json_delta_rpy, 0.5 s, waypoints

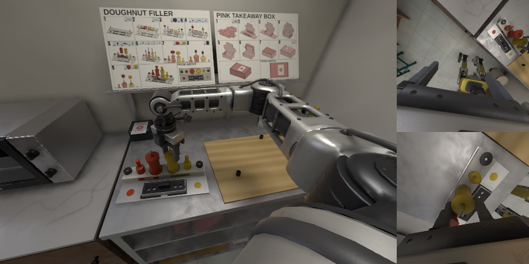R 451 -187 127, 1 0 -100, -97 -25 -1, 50. L 328 200 468, 0 0 -100, 0 -100 0, 110. Base. Head -38 36. Camera 107 -53 490, 64 -49 -59, -61 -79 0

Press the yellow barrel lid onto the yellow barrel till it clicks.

{"right": {"position": {"x": 0.5, "y": 0.6, "z": 4.0}, "rotation": {"roll": 0.1, "pitch": 0.1, "yaw": 0.0}, "grip": 0.36}, "left": {"position": {"x": 2.4, "y": -0.3, "z": -0.2}, "rotation": {"roll": 0.0, "pitch": 0.1, "yaw": 0.0}}, "head": {"pan": 0.1, "tilt": -0.1}}
